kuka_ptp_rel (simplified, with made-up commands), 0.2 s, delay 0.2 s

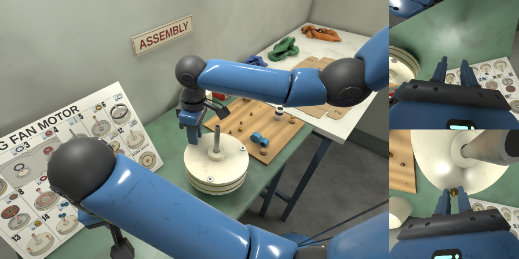R joints -30 29 66 0 -95 6, 535 49 121, 0 -1 -100, -41 91 -1, 21. L joints 23 3 112 7 -111 -50, 440 340 176, 13 -7 -99, 50 87 0, 34. Torso joints 788. Base. Camera 198 372 618, 51 -49 -71, -72 -70 -3

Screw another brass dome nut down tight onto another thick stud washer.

R: PTP_REL {A1 0.35, A2 -0.10, A3 2.97, A4 0.07, A5 -3.09, A6 -2.47}
